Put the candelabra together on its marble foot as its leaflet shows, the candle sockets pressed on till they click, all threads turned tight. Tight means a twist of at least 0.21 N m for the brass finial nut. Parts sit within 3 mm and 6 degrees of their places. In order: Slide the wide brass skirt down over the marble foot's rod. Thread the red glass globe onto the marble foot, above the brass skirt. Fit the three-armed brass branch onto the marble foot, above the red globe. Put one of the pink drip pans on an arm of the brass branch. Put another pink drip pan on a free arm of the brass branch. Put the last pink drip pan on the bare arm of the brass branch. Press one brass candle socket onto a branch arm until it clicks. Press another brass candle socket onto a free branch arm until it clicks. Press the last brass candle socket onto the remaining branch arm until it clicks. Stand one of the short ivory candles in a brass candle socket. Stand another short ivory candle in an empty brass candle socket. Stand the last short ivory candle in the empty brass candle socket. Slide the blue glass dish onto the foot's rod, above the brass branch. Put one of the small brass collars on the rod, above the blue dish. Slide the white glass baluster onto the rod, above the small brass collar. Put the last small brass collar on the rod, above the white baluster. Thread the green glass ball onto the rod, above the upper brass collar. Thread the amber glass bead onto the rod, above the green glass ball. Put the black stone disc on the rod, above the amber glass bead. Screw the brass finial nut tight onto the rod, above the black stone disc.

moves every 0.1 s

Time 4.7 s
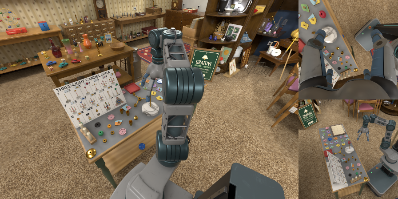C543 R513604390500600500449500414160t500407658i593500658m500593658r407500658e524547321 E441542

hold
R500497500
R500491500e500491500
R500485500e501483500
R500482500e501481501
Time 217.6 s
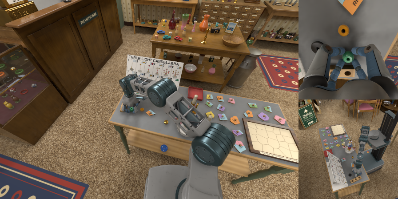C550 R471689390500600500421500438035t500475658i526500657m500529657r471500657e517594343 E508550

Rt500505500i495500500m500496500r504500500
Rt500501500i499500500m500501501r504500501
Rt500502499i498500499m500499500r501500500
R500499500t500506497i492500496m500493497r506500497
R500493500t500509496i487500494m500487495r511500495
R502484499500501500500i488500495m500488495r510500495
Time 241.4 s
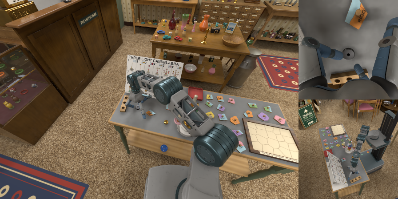C550 R482687398500600500410500456048t500470628i624500638m500537640r376500638e523593346 E508550

Rt500502499i499500501m500498502
Rt500506496i497500503m500493502r503500503
Rt500501500i500500499m500499496r500500499
Rt500499501i501500499m500501491
Rt500497501m500503493
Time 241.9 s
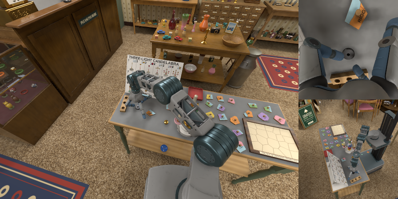C550 R482687398500600500410500456040t500472628i624500638m500531629r376500639e523593346 E508550

R500503500t500499500m500498497
R500508500t500499500m500498499
R500514500500500501500m500498500
R500518500
R500518500
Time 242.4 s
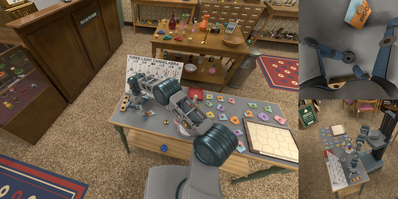C550 R482694398500600500410500456040t500471628i624500638m500530628r376500638e522596347 E508550

R500515500
R500509500r499500499
R500507499
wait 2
Ri496500504
Rt500505500m500495500r503500503
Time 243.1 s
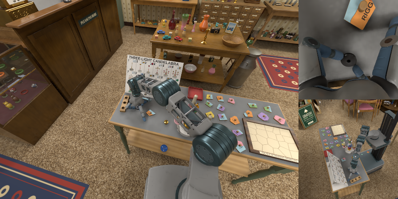C550 R481696398499600500410499456040t500471628i628500635m500530628r373500635e522598348 E508550

hold
Rt500505500i497500503m500495500
Rt500501500m500499500
Rt500502498i496500504m500496497r504500504
Ri494500505r505500505
R501503499t500503498i494500506
R501500499r506500505
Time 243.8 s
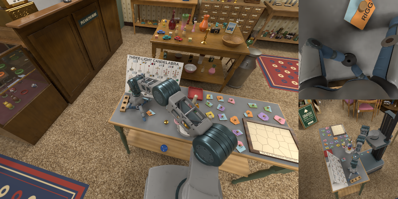C550 R481696398499600500410499456030t500475627i627500635m500525627r374500636e522598348 E508550

R501497499r506500505
R500493499i494500506m500496498r506500505
R500489499t500503498i495500505m500496497r506500505
R500482500
R500480500i498500502m500494496r503500503
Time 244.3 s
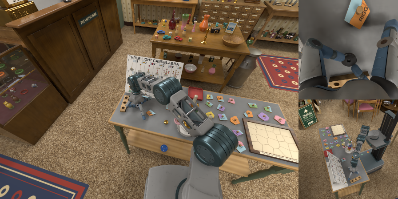C550 R481690398499600500410500456030t500476627i620500642m500525627r381500642e523595347 E508550

R501483499t500504497i498500502r503500503
R500490500m500493495r504500503
R500495500t500505497r505500504
hold
Rt500505496i499500501m500492494r503500502
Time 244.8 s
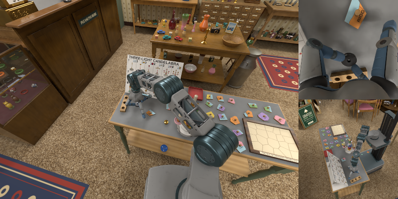C550 R481686397500600500410500456030t500476627i619500643m500525627r386500646e523592346 E508550

hold
R502496499t500506496i498500501m500490493r502500501
R504489496t500506495i498500501m500490492r502500501
R509482490500501500500t500507495i498500502m500489492r502500502
R514477483i494500504m500489491r502500502
R521474477500501499500e522474479
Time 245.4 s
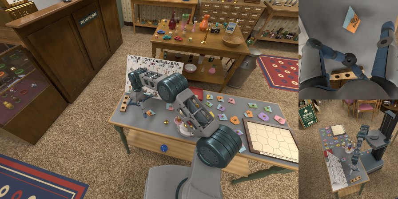C550 R485679393499600500410500457030t500476627i615500646m500525628r389500649e528585342 E508550

R526471470500501499500t500508494i496500502m500488490r500500499e527472473
R530470466499501500500i495500503m500487490r498500499
R532469464499501500500m500487489r500500499
R533470465499502500500t500508493i496500503m500486488r503500502
R534470467t500509493i497500502r502500501
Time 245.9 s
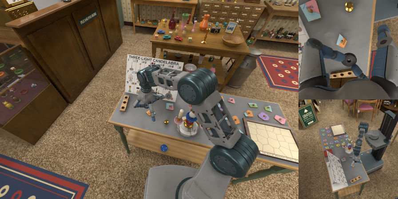C550 R499665378500600501409500459030t500476627i608500650m500525628r390500649e544568326 E508550

R536470470499501499500m500485488r505500503
R539470474499501499500
R541470477t500510492i498500501m500484486r504500502
R543470480498501500500
R544470483498502500500i497500502m500483485r503500501
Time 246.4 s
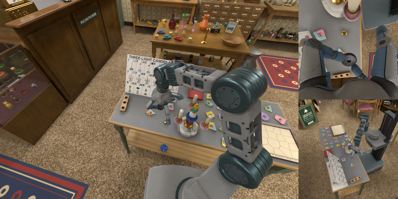C550 R522647363500600501408500461030t500476627i605500652m500525628r396500652e562555309 E508550

R544470487
R546470489499501499500
R547470492499502499500t500511491i497500501m500482484r502500501
R548470494
R548471497t500512490m500481482r502500502
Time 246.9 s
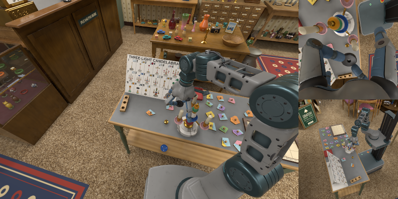C550 R546631358500600500407500464030t500476627i601500654m500525628r398500653e577548295 E508550

R546473498500501500500i498500501r502500502
R542475498500502500500
R534479498i498500501m500481481r503500501
R523486499499501499500
R514492500
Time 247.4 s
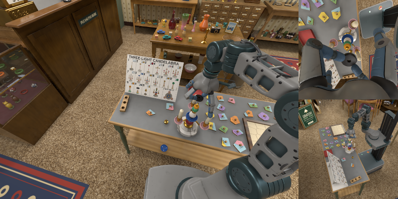C550 R565620357499600500406499466030t500476627i599500655m500525628r402500656e584546287 E508550

R506496501
hold
hold
R499508501
R499516501
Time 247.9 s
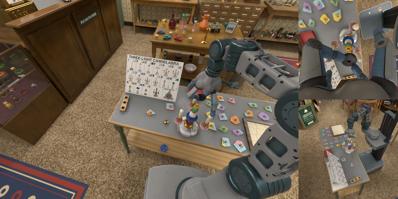C550 R567620357500600500406500466030t500476627i599500655m500525628r402500656e584546287 E508550

R499520501
R500520500
R500517500
R500514500
R500513500
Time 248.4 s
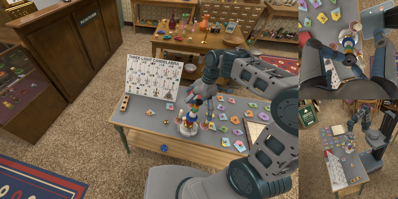C550 R567629357500600500406500466030t500476627i599500655m500525628r402500656e583547289 E508550

R500513499
R500511500
R500510500
R500506500
hold
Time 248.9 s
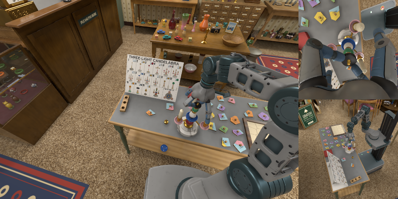C550 R567635357500600500406500466030t500476627i599500655m500525628r402500656e583548291 E508550

hold
Rt500506495m500489491
Rt500500501m500499500
Rt500498500m500502500
R500499500t500495500m500505500
R500492500500498500500t500493500i507500496m500508500r492500496
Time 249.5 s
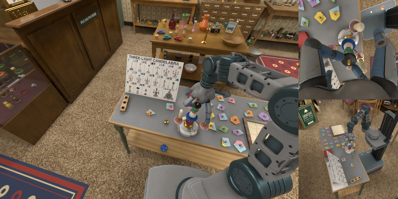C550 R567635357500600500406500466036t500473627i599500655m500528628r402500655e583548290 E508550

R500481501500496500500i514500492m500505500r483500490
R499468505500491500500i515500491r482500489
R498460512500485500500i517500489r483500488
R496464526500482500500i513500490r488500491
R493473538500481500500
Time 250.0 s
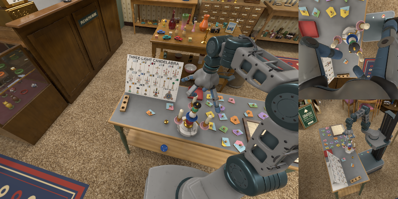C550 R566619363500600501414500448044t500468628i619500643m500531628r381500642e582547293 E508550

R491489547500480499500i505500496r496500496e488514546
R490502551500480499500r498500498
R489513550500480500500
R485519546500481500500
R477523531501482500500
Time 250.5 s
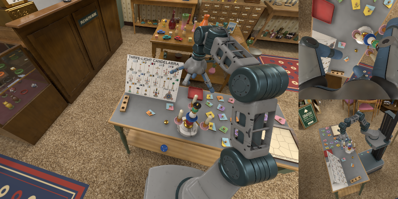C550 R559622389500600499441499419044t500468628i624500639m500531628r376500638e575556317 E508550

R470523512501483500500
R466522490501482500500
R466521473501481500500
R469519463501480500500
R471519461501480500500
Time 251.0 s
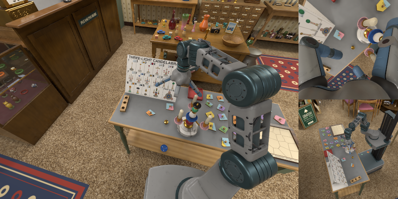C550 R544632381500600500468500405044t500468628i624500639m500531628r376500638e570556315 E508550

R472525463500481500500
R476530467499482500500
R482532475499483501500
R489532484500485501500e495508497
R494526492500489501500e497508500
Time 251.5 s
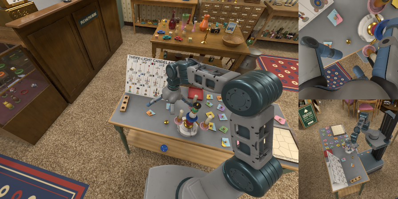C550 R533649366501600500503500400044t500468628i624500639m500531628r376500638e567556308 E508550

R498518497500493500500
R499509500500497500500
R500503500
hold
hold
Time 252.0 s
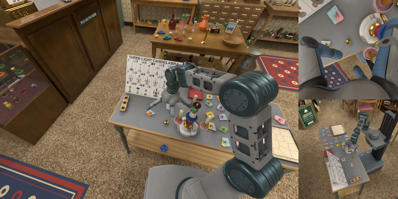C550 R532652365500600500507500400044t500468628i624500639m500531628r376500638e566557309 E508550

Rt500500501
Rt500494510i496500503m500507510r504500504
Rt500477524i487500510m500525525r513500511
Rt500458528i477500515m500548529r524500516
Rt500449518i475500515m500553519r526500516
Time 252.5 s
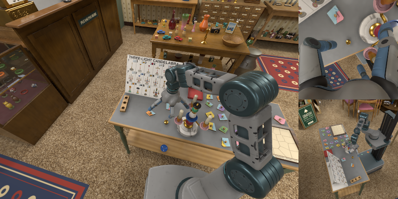C550 R532652365500600500507500400110t500435656i608500650m500564656r392500651e566557309 E508550

Rt500465506i481500510r519500510
Rm500520499
Rt500493498
Rt500496499m500503500
Rt500504500i499500499m500499499r498500498
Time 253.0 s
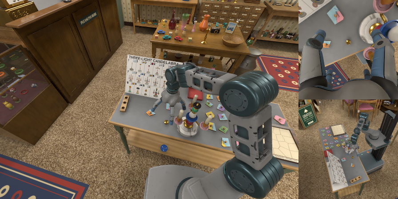C550 R532652365500600500507500400160t500407657i594500657m500593657r406500657e566557309 E508550

Rt500519504i491500503m500489503r507500502
Rt500534507i481500506m500481506r519500506
Rt500533504i481500505m500481505
Rt500526500i481500504m500481504r519500505
Rt500516497i481500503m500481503r518500503
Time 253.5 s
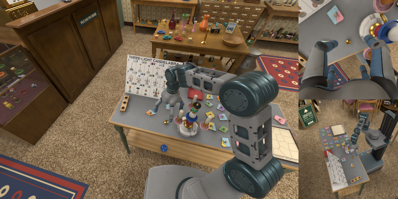C550 R532652365500600500507500400102t500449662i572500663m500570663r426500663e566557309 E508550

Rt500512496i483500502m500484502r515500502
Rt500510495i487500500m500488500r512500500
Rt500507497i491500499m500493499r508500500
Ri493500499m500495499r507500500
Ri493500499m500494499r507500499
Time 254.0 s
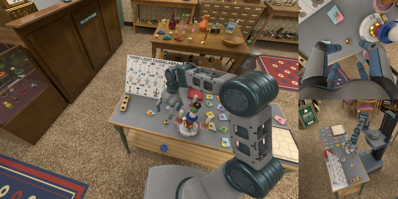C550 R532652365500600500507500400075t500461658i555500663m500555664r441500664e566557309 E508550

Ri493500499m500494499
Ri494500498m500494498r505500498
Ri497500498m500500498r498500498
Ri495500498m500495498r506500498
Ri495500498m500494498r507500498
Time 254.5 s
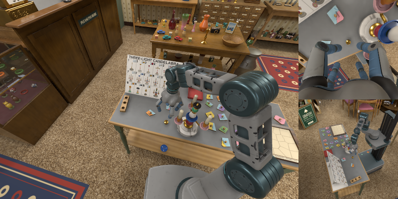C550 R532652365500600500507500400069t500461658i547500661m500549661r447500662e566557309 E508550

Ri494500498m500493498r509500498
Ri494500498m500494498r507500498
Ri496500498m500495498r507500498
Rm500496498r506500497
hold
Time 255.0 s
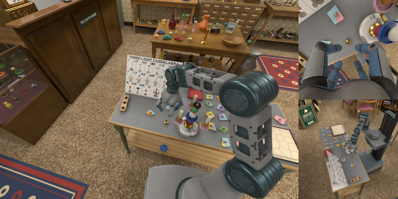C550 R532652365500600500507500400059t500461658i539500658m500540658r460500658e566557309 E508550

hold
hold
R500508500
R500519500
R500533500
R500542500
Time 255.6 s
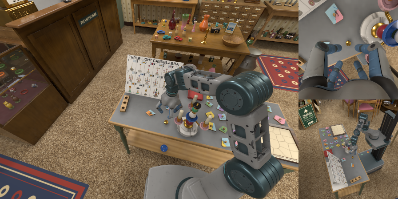C550 R532660365500600500507500400058t500461658i539500658m500539658r461500657e564560311 E508550

R500542500
R500537500
R500528500
R500519500
R500509499
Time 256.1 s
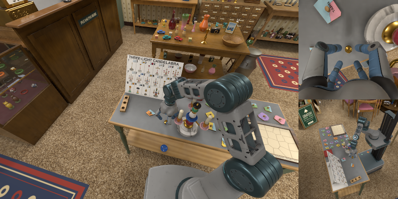C550 R532678365500600500507500400058t500461658i539500658m500539658r461500657e561566318 E508550

hold
hold
hold
R501507500t500505500i494500500m500495500r504500500
R501515500
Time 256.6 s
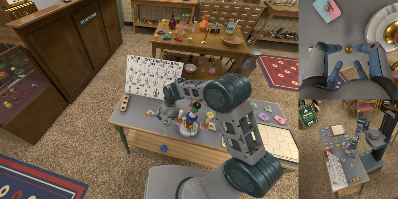C550 R532679365500600500507500400056t500462658i538500658m500538658r462500657e560567318 E508550

R500521500t500505500i494500500m500495500r504500500
R500522500t500505500i494500500m500495500r504500500e496514506
R500519500t500505500i494500500m500495500r504500500
R500513500t500505500i494500500m500495500r504500500
R499507500t500505500i494500500m500495500r504500500
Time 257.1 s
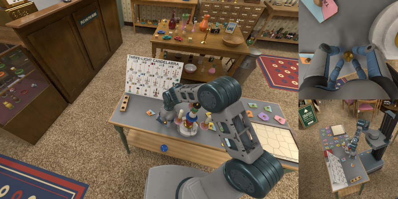C550 R532689365500600500507500400040t500471658i529500658m500530658r468500657e558572322 E508550

R500502500t500505500i494500500m500495500r504500500
Rt500505500i494500500m500495500r504500500
Rt500505500i494500500m500495500r504500500
Rt500505500i494500500m500495500r504500501
Rt500505500i494500500m500495500r504500501
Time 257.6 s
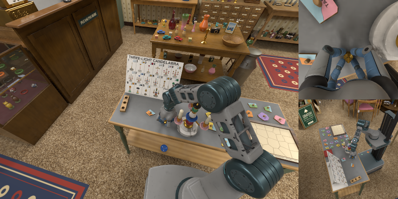C550 R532689365501600500506500400026t500478658i522500658m500524658r474500657e558572322 E508550

Rt500506500i499500500m500499500r505500500
Rt500500499i499500499r506500499
Rr506500499
R499501499t500505498i493500497m500494497r504500498
R500494499t500509497i488500495m500489496r508500496
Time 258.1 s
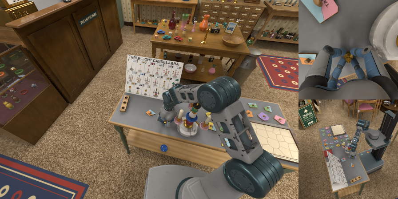C550 R532689365500600500507500400024t500480657i521500658m500523658r478500658e558572322 E508550

R500485499t500512496i483500493m500485494r512500494
R500472500t500511495m500484493r514500493
R500462500500501500500
R500454500r513500494
R500448500499501500500i484500492
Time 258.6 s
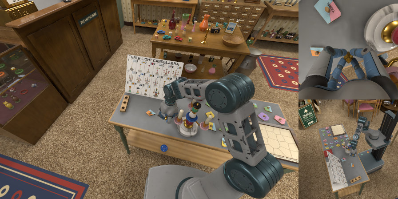C550 R532676365500600501506501400022t500482658i520500658m500522658r479500657e562564316 E508550

R500446500499502500500
R501446500
R504446499
R507446499500501500500
R513448498500502500500
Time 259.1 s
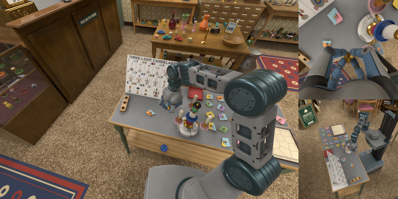C550 R534645365500600501504501400022t500482658i519500658m500522658r479500657e568554306 E508550

R519450495499502500500
R527454493
R534459492499501499500
R540466490499502499500
R543472489
